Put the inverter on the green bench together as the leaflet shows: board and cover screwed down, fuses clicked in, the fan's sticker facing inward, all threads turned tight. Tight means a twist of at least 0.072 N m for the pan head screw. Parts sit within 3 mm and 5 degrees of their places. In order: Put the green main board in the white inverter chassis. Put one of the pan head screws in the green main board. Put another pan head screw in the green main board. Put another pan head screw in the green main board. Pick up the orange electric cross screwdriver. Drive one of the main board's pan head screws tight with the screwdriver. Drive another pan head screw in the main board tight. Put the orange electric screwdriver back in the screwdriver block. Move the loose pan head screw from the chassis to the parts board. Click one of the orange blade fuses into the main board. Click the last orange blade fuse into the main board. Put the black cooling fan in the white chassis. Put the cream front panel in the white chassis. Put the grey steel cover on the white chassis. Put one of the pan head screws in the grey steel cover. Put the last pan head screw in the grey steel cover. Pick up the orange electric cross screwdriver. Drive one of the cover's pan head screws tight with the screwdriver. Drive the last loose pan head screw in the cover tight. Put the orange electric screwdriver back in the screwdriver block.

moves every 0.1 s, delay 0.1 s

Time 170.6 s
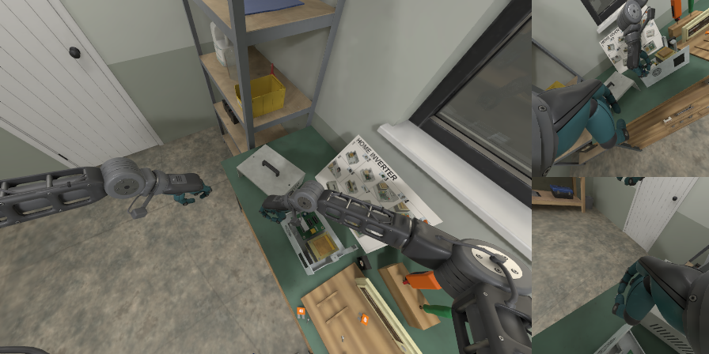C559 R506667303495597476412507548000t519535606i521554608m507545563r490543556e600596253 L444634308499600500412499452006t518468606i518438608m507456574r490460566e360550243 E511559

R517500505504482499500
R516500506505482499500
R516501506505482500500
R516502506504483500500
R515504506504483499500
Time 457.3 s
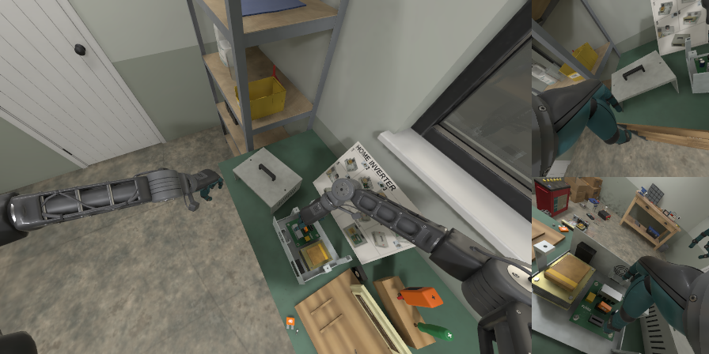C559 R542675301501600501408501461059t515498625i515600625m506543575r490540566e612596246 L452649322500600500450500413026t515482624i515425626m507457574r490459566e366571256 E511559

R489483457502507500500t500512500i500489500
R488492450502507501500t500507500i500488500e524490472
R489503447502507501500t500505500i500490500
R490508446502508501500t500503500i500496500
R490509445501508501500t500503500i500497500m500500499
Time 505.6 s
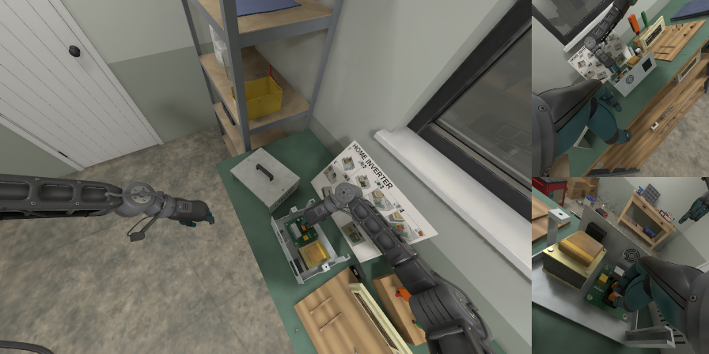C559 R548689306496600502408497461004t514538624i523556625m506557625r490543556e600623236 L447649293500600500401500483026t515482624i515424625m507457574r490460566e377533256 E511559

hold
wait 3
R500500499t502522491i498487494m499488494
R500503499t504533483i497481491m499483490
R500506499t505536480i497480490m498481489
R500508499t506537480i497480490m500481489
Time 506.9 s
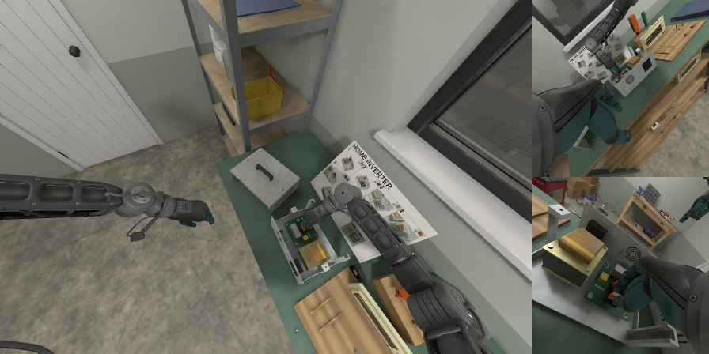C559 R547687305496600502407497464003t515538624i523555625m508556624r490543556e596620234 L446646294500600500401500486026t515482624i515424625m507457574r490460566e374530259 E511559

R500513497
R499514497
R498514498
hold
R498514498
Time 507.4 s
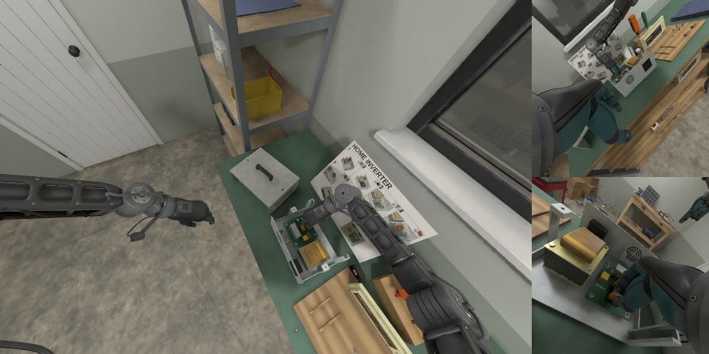C559 R549691306495600502408496461002t515538624i523556625m505555623r490543556e599624236 L447649293500600500401500483026t515482624i515424625m507457574r490460566e376533256 E511559

hold
hold
R498514498
hold
hold
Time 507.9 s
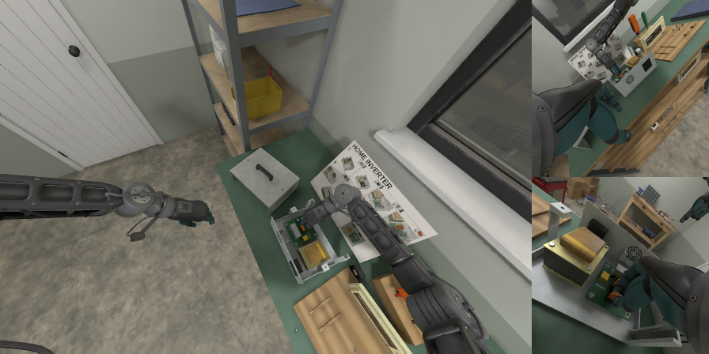C559 R548691306495600502408496461002t516538624i523556625m505555623r490543556e599624236 L447649293500600500401500483026t515482624i515424625m507457574r490460566e376533256 E511559

hold
hold
hold
hold
hold
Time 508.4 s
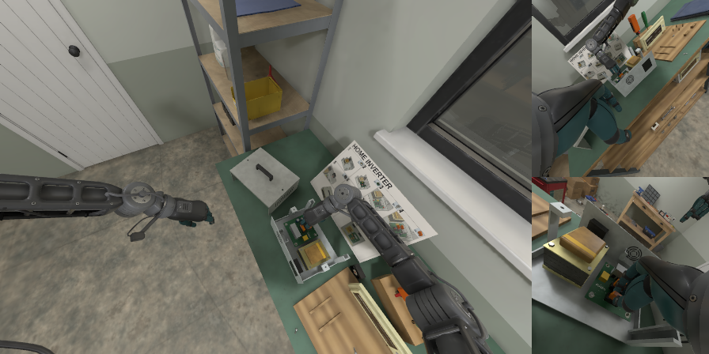C559 R548691306495600502408497461002t516538624i523556624m504555623r490543556e599624236 L447649293500600500401500483026t515482624i515424625m507457574r490460566e376533256 E511559

R499510498t503527488i498487495m501489495
R499507498t501507498i500497499m500497499
R499506498t500499500i500501500m499501500
Rt499497500i500504500m499504500
Rt500497499i500504500m499505500
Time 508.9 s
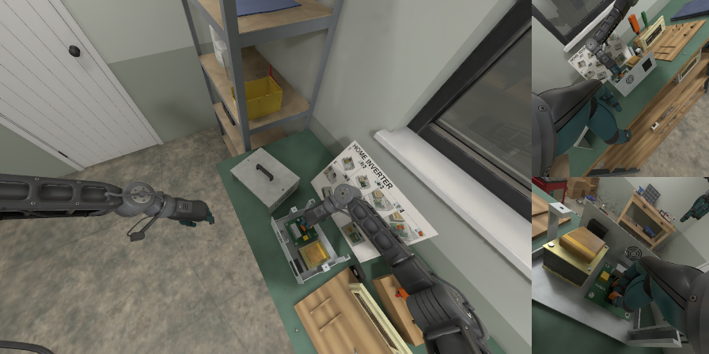C559 R548691306496600502408497461005t516536624i524557625m505555623r490543556e599624236 L447649293500600500401500483026t515482624i515424625m507457574r490460566e377533256 E511559

hold
Ri499500500m500505502
Rm500505502
Rm500506502
Rm500506502
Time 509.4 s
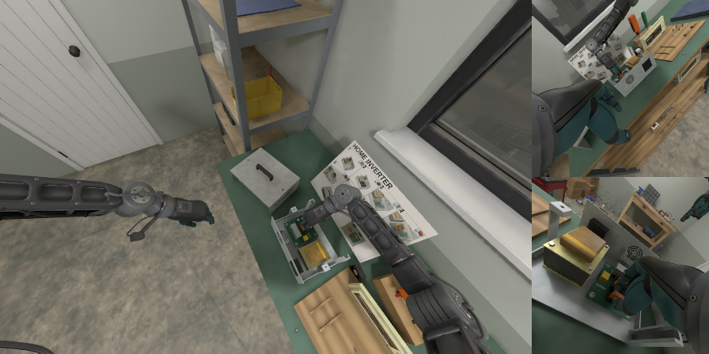C559 R549692306496600502408497461010t516533623i523560625m504557622r490543556e599624236 L447649293500600500401500483026t515482624i515424625m507457574r490460566e377533256 E511559

R498500498m499506503e498497501 L499497499e500496500
R498493498m499506503e498490501 L499490499e500490500
R498485499m500506503e499482501 L499482500e500482500
R498478500e500478501 L500477500e500477499
R500473500t500498501i501501500m501499500r500499504e501477500 L500474500e501475498
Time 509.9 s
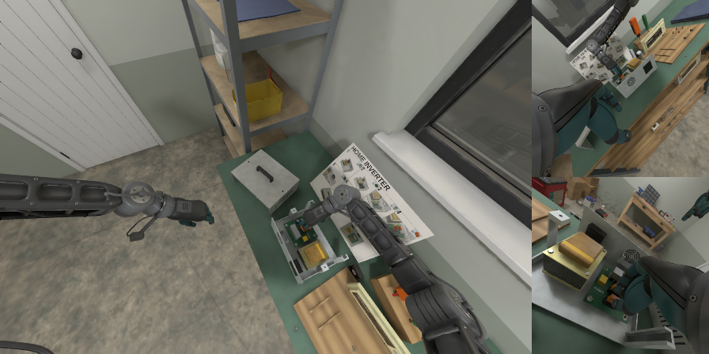C558 R546691308496600502408497462013t516533623i523559625m504563625r490543556e596624239 L444647296500600500401500484026t515482624i515424625m507457574r490460566e374532260 E511559

R501474500i501502501m502498500r500498506e501477500 L500475500e500475498
R501477500t499498501r500497507e500477500 L500476500e500477499
R500477500i500502500r500499505e500477501 L500477500e500477500
R500478500i500501500r500500504e499478501 L500479500e500478501
R500478500m500501500r500500502e499478501 L500478500e500478500
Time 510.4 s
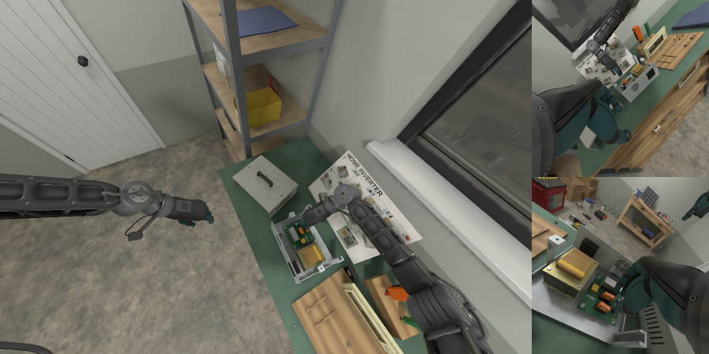C558 R550685304496600502407497463016t515531625i523562625m506562625r490540564e599619234 L448642293500600500401500485026t515482624i515424625m507457574r490460566e377527257 E511559

R499478500e499478501 L500478500e500478500
R500478500e500478501 L500478500e500478500
R500481500e499479501 L500482500e500481502
R500487500e497482501 L500487500e499486504
Re497490501
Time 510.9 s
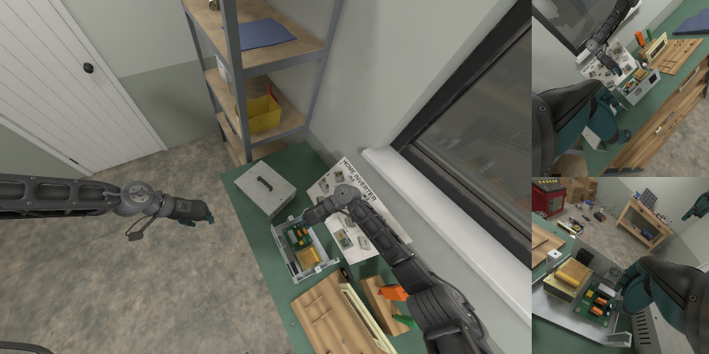C559 R549690306496600502407497463017t515531625i524562626m506563625r490540566e598623235 L447647295500600500401500485026t515482624i515424625m507457574r490460566e376531259 E511559

L500499500
hold
hold
hold
R507495496499504500500
R514491492499508500500
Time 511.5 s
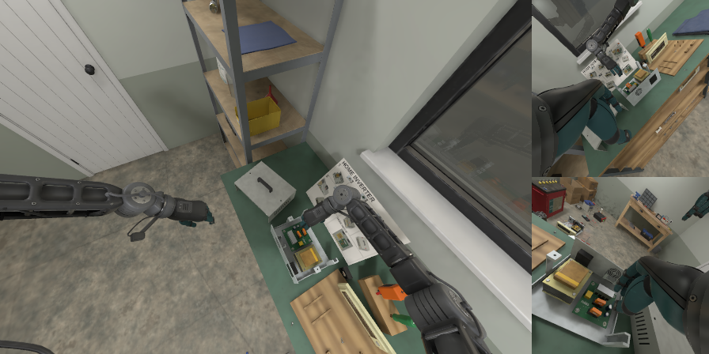C559 R546692305496600502407497464017t515531625i524562626m506563625r490540566e593623234 L444648295500600500401500486026t515482624i515424625m507457574r490460566e372532261 E511559

R522487487499513500500
R526483485500516500500
R528481484500517499500
R529481484499518499500
R528481484499518500500
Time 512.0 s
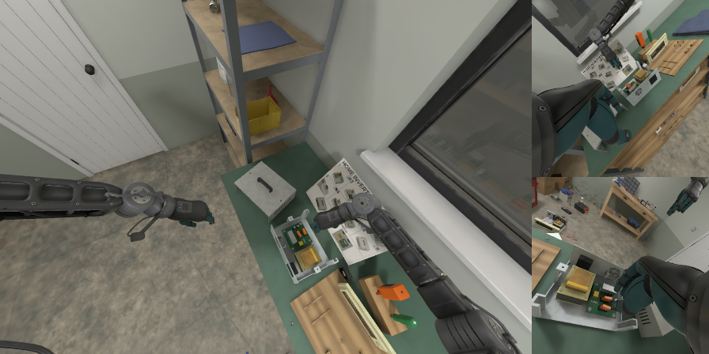C559 R557684298498600502401498487017t515531625i524562626m506563625r490540566e606621220 L444648295500600500401500486026t515482624i515424625m507457574r490460566e372532261 E511559

R528482483499517500500
R528482483499517500500
R529482484499517500500
R529481484499517500500
R528481484499518499500e522469470
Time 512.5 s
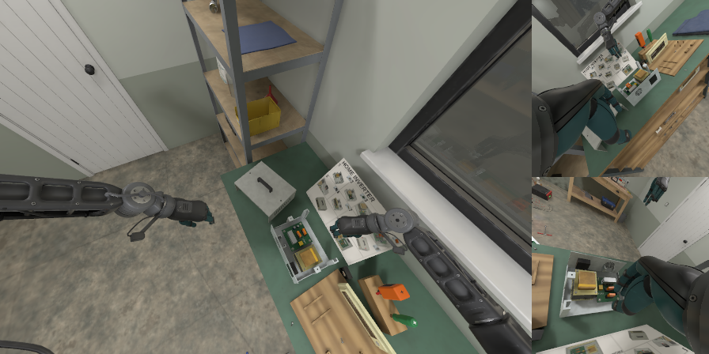C559 R572674289499600501402498520017t515531625i524562626m506563625r490540566e619612202 L444648295500600500401500486026t515482624i515424625m507457574r490460566e372532261 E511559

R528481484499518499500
R528482484499517500500
R523485487500514500500
R517490490500510500500
R509494495500505500500
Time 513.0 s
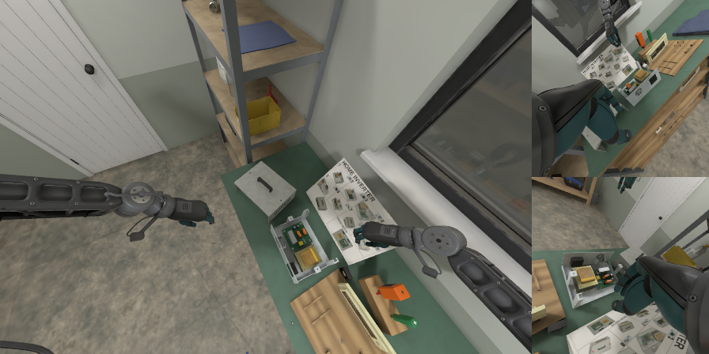C559 R586664281500600500413500549017t515531625i524562626m506563625r490540566e628594187 L444648295500600500401500486026t515482624i515424625m507457574r490460566e372531261 E511559

R503498498500502500500
hold
hold
B500500499
B501499493
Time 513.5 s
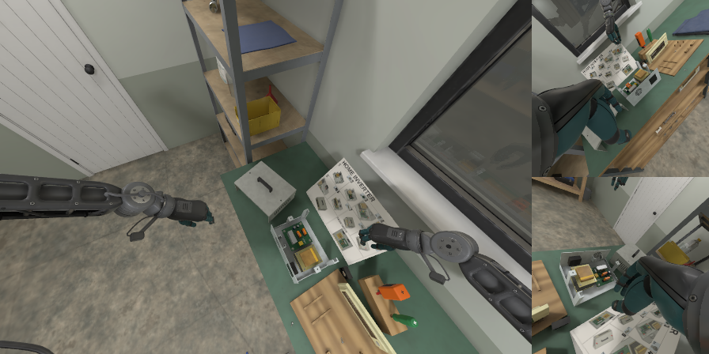C559 R589663279500600500415500553017t515531625i524562626m506563625r490540566e630590185 L444648295500600500401500486026t515482624i515424625m507457574r490460566e372531261 E511559

B502497481
B504494466
B507492452
B509491441
B509490434
